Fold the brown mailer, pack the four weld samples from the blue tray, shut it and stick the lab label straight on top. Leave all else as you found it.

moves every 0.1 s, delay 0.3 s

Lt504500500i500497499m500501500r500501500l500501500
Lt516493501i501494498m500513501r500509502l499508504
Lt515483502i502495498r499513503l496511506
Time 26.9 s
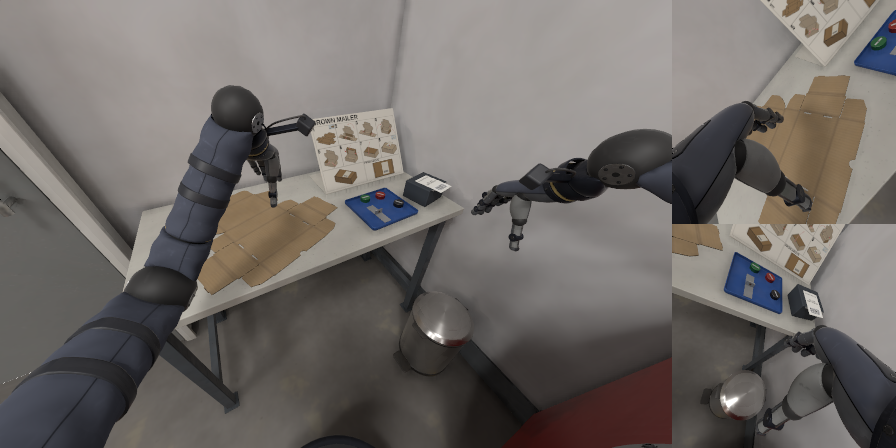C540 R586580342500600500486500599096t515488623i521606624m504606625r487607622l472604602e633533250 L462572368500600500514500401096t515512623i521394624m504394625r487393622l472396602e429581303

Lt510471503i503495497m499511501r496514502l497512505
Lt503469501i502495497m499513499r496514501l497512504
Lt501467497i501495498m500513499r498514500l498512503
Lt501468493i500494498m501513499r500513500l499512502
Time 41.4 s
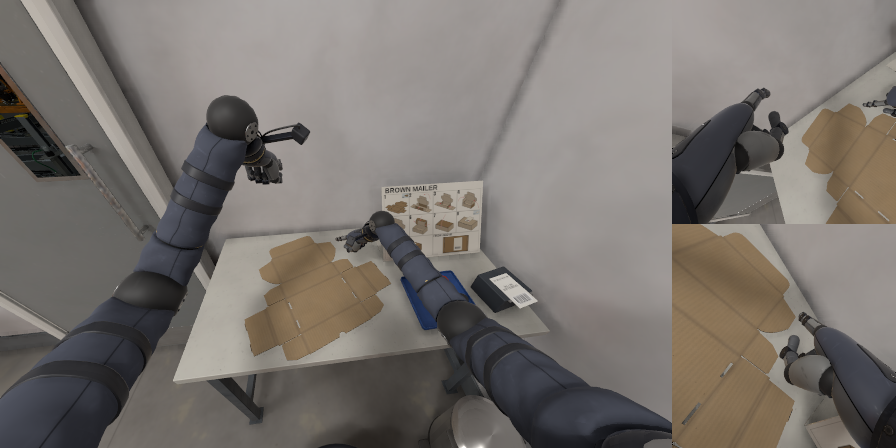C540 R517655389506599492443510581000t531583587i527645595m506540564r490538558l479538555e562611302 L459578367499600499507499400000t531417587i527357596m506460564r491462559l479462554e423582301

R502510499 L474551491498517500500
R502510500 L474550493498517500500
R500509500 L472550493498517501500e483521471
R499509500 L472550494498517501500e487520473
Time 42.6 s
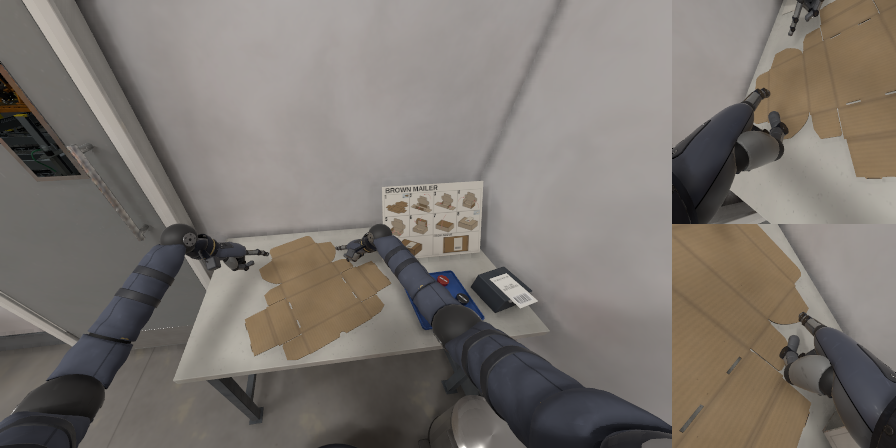C540 R518668389506599492442510581000t531583587i527645595m506540564r490538558l479538555e560612301 L424644358494600493436491424000t531417587i527357596m506460564r491462559l479462554e396609269

R500509499 L496550499
R500505500 L500531500500501501500
L500510500
hold
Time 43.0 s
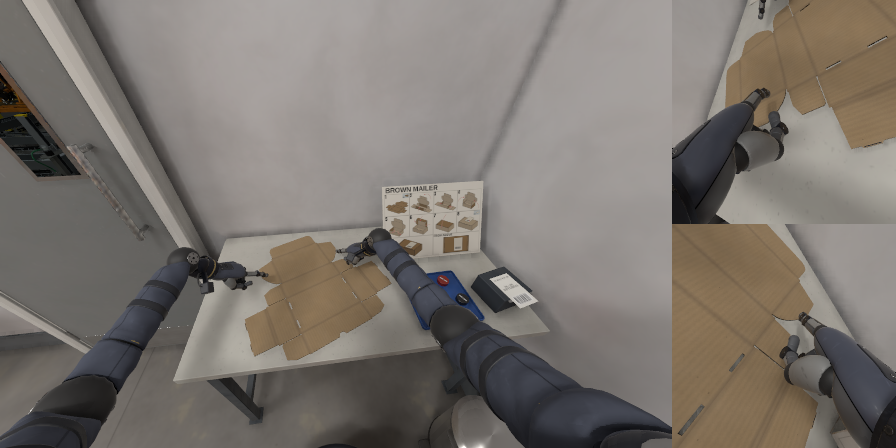C540 R518672389506599491442510581000t531583587i527645595m506540564r490538558l479538555e559613301 L418667358493599493426490434000t531417587i527357596m506460564r491462559l479462554e399611269

R500499499 L500499499501500500500
hold
R500501500 L500502500
R500509501 L500509501
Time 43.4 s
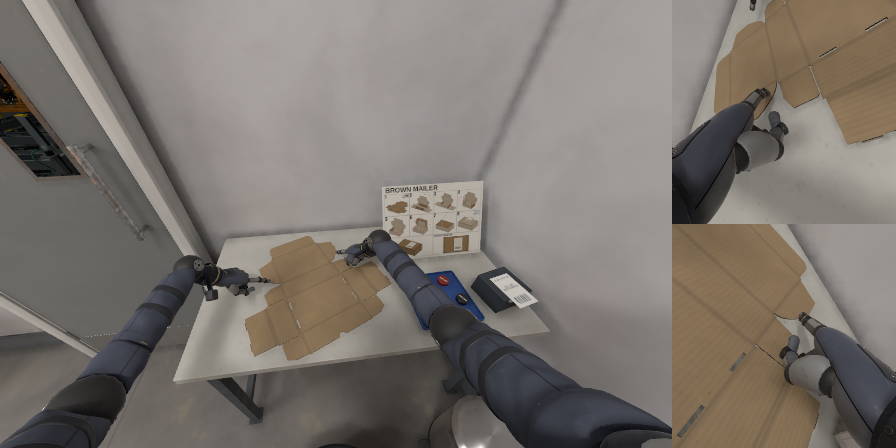C540 R518673389506599492442510581000t531583587i527645595m506540564r490538558l479538555e559613301 L418673358492599493426489434000t531417587i527357596m506460564r491462559l479462554e402613270

R500517500 L499516501
R502519498 L497519499
R503516496 L495517497
R502510496 L497509496
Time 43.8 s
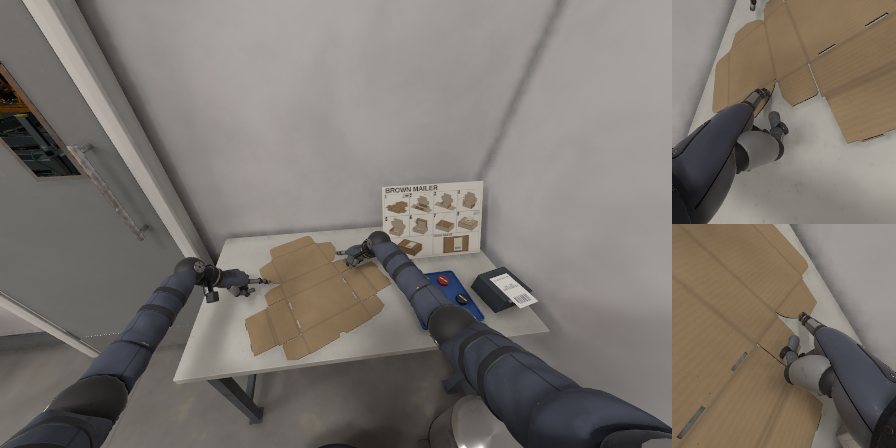C540 R518675389506599491442510581000t531583587i527645595m506540564r490538558l479538555e558613301 L418675358492599493426490434000t531417587i527357596m506460564r491462559l479462554e402613270

Ri501502497 Li500501502
R501502499i502503495 Li500503505
Ri503503495
R499501499i504503495 L501502500i501507508
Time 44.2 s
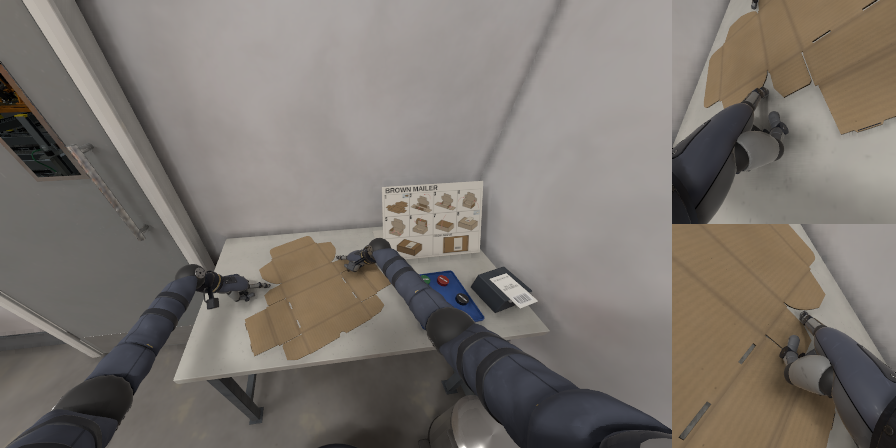C540 R518681388506600492442510581000t531583587i526647593m506540564r490538558l479538555e557614301 L417680357493600494426490434000t531417587i526355594m506460564r491462559l479462554e404614270

R496502496i504503495 L505504501i502504505
R493502493 L510505502i502501501
R491502491i499499502 L515505502i503500499
R491501489i497496506 L517504501i503497495
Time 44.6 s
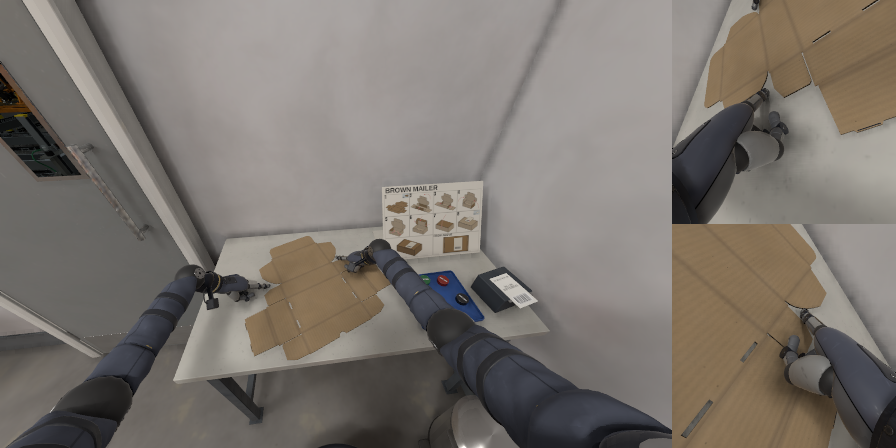C540 R518681387506599492442510581000t531583587i529649589m506540564r490538558l479538555e557614300 L417680357493600494426491434000t531417587i527355596m506460564r491462559l479462554e404614270

R498500488500497500500i495494510 L514504497
R508501488499494500500i495492511 L509503493i503497495
R514502486499492500500i497492511 L505502491i503497495
R517503483499492499500i501494508 L505502489i502497495
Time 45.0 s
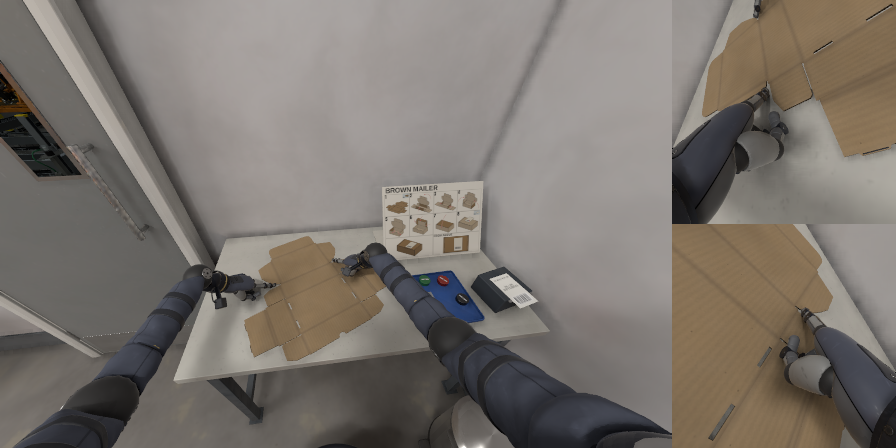C540 R515681383506600492442510581000t531583587i527649589m506540564r490538558l479538555e558617297 L423681358494600495426492434000t531417587i527354594m506460564r491462559l479462554e406615270

R519504479499492499500i505496505 L506501487i502497495
R519504477498492499500i509498502 L507501486i501497495
R519504475498492499500i510501498 L507501486i500498496
R519504473498492499500i510502495 L508501486i499500499
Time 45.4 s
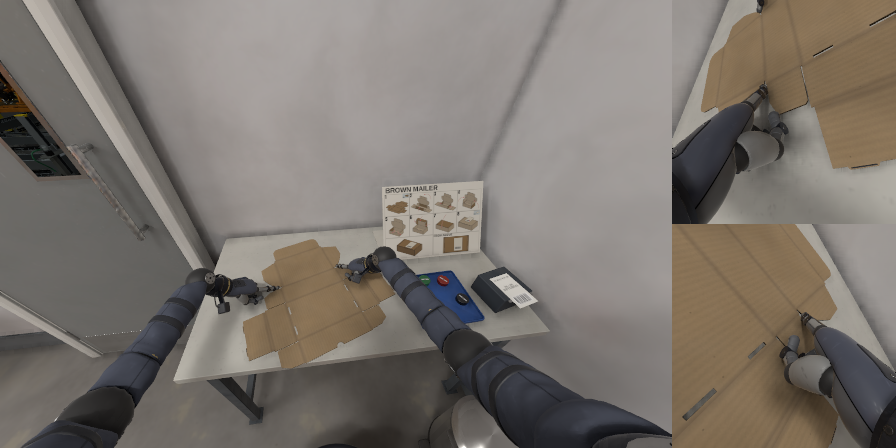C540 R520681377506600494433509574000t531583587i524646594m506540564r490538558l479538555e565620292 L425681354493600494426491434000t531417587i528351589m506460564r491462559l479462554e405617267

R518503472498492499500i507503495 L508500486i499501502
R517502473499491499500i502503495 L509500485i500502503
R517501474499491499500i496503495 L509501484i502502503
R516501475499492499500i491501499 L508501485i504505507
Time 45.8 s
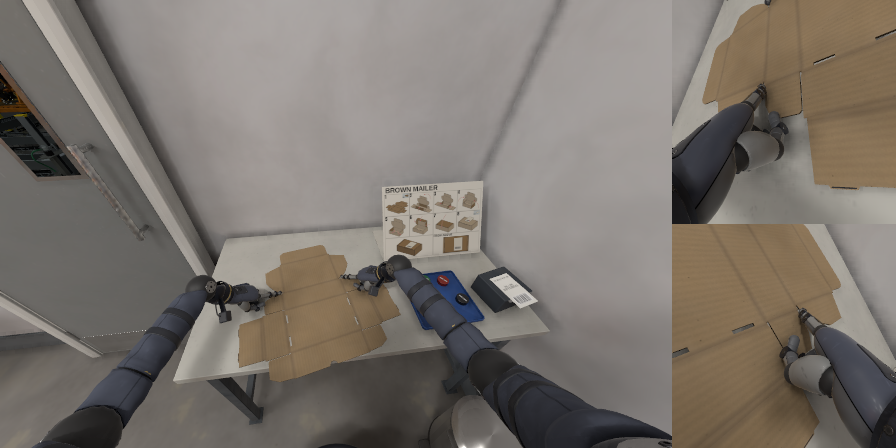C540 R528681366506600494426509566000t531583587i532648590m506540564r490538558l479538555e575624284 L428681348493600494426490434000t531417587i526350588m506460564r491462559l479462554e403620261

R514500479499492499500i490498503 L507501486i505509511
R513500481499492499500i490497505 L507501487i505509511
R512501485499492500500i495495507 L506502489i504509511
R510502488499493500500i503495507 L504503490i502509510
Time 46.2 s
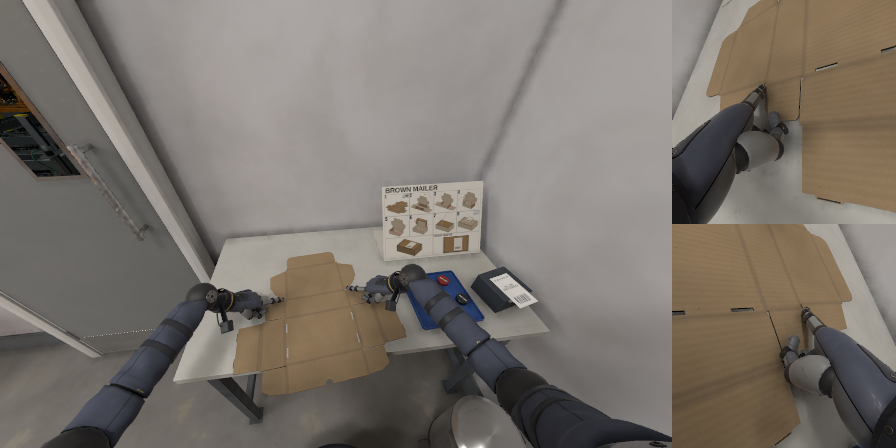C540 R535681355508600495418510557000t531583587i526651587m506540564r490538558l479538555e585625276 L432681342493600494426491434000t531417587i527351590m506460564r491462559l479462554e401621255

R506501494i509494509 L502504494i501509510
Ri509493510 Li499506507
R500502499499499499500i509492510 Li498506506
R500503499i509495506 L499504498i498505505
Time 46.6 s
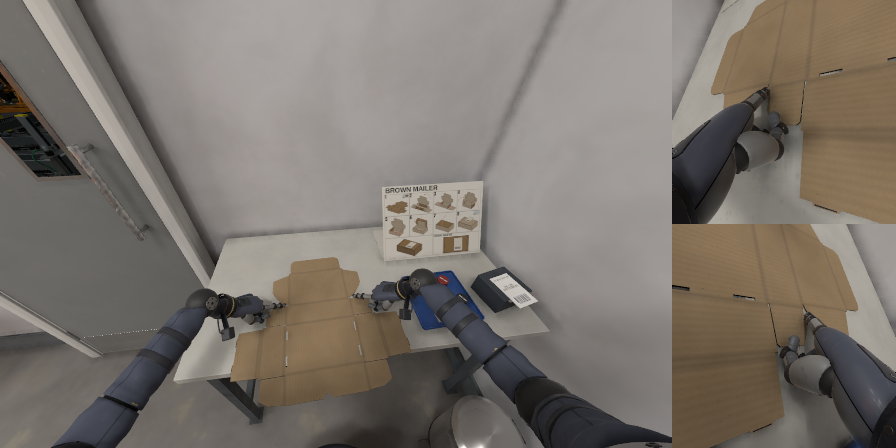C540 R539681349508600495413509548000t531583587i521648591m506540564r490538558l479538555e591624272 L434681338494600495426492433000t531417587i529355595m506460564r491462559l479462554e400623251

Ri510499501 Li498505505
Ri509501497 Li499508508
Ri506503495 Li500508509
Ri501503495 Li502507508
